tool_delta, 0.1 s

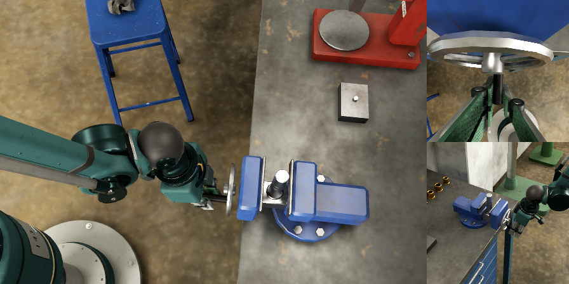R -19 951 253, 26 96 -7, -11 -4 -99, 15. Camera 957, 0 92 39, 100 1 0

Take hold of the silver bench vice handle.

R500512498499501501485
